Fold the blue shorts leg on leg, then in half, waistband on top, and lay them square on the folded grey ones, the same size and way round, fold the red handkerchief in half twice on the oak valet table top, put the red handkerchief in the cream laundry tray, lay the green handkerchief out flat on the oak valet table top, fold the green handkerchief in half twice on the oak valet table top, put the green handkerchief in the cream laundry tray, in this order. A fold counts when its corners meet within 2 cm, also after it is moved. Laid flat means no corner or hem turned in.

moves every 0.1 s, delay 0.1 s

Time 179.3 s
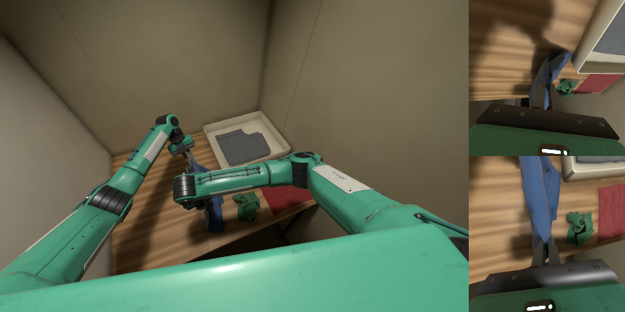C551 R475667326515596524589476540008e558611327 L453667374537588470588477541008e414617299 E491552

R514483512499496500500 L508483509500496501500
R512486511499497500500 L506485508500496501500
R509489508500498501500 L505488506
R507491506500498500500 L503491504500498500500
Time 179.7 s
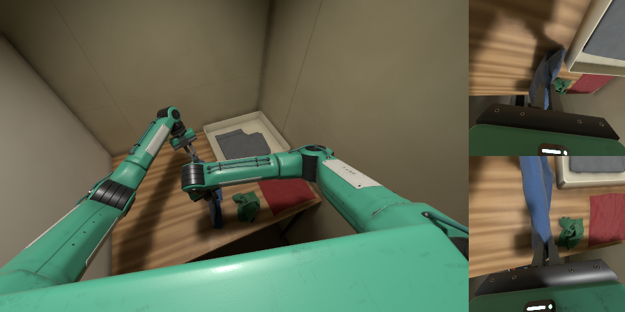C551 R480661331513596523587477544008e565607329 L455662377538588471587478545008e416614302 E491552

R504495502 L502495501
hold
hold
hold
hold
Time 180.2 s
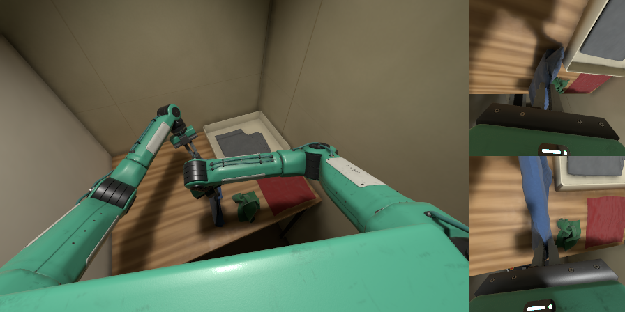C551 R481660332513596523586477545008e565606330 L456661378538588471586478546008e416614302 E491552

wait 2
R503493504501498500500e502492505 L500492503500498499500
R505486509501497499500 L499485507501497498500
R507479515502495497500 L499479511502495497500
R508477518502494496500 L498477512502494496500
